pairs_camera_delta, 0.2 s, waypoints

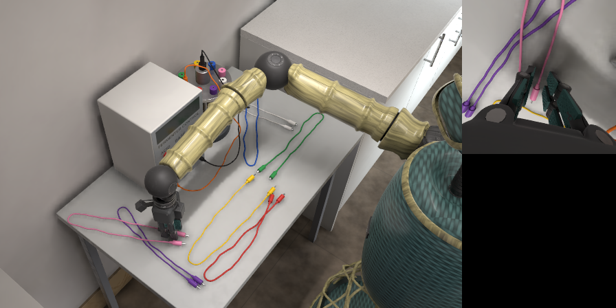R -178 223 1457, 2 65 76, 25 -73 63, 25. Base. Camera 1283, 2 -65 -76

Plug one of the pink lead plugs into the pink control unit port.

position x=+0 y=+3 z=+3 | base forward=+0 left=+0 turn_left=+0.0
